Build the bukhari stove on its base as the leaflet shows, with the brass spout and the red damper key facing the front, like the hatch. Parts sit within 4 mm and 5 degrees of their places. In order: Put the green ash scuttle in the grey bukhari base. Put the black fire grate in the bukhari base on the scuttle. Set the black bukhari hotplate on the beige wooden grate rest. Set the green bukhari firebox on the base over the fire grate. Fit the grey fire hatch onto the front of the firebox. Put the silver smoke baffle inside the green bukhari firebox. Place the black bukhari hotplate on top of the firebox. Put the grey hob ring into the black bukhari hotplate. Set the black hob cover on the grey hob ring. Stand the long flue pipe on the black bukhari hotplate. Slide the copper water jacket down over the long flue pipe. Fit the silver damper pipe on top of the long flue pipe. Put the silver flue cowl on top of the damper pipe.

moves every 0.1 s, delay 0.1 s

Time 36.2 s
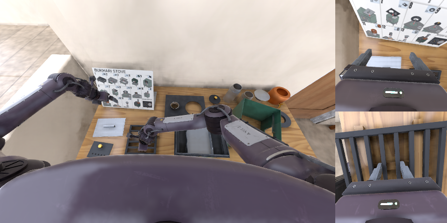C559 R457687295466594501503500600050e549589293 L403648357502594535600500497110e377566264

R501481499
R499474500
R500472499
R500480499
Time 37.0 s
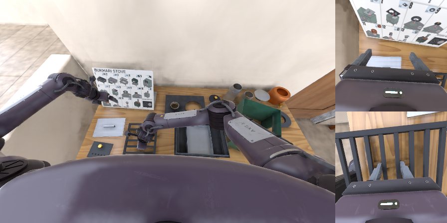C559 R457678295466594501503500600050e551585295 L403648357502594535600499497110e378566263

hold
R501483499500504501500
R502471500500509501500
R502460500500513500500
R505455499499516500500
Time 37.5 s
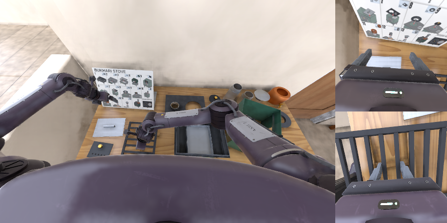C559 R457673295466594503510500599050e553584296 L403648357502594535600499497110e378566263

R508456500499517501500
R514461500500516500500
R521467501500516499500
R526473501499517500500
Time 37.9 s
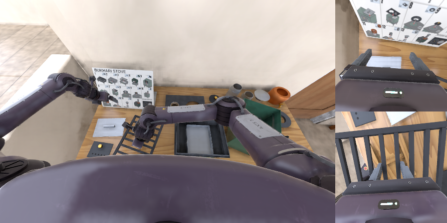C559 R461656295468594511536501593050e557582298 L403648357502594535600499497110e378566264

R533480502499517500500
R539486502500517500500e524488504
R545492502500517499500e527477508
R548495502500517499500e531479505
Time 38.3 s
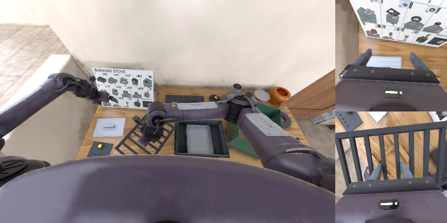C559 R474648296473595518561502580050e566579299 L403648357502594535600499497110e377566264

R550496502499517499500e533479501
R550497502499517499500e535482497
R550497503500517499500e537488492
R551497503500517499500e539493487
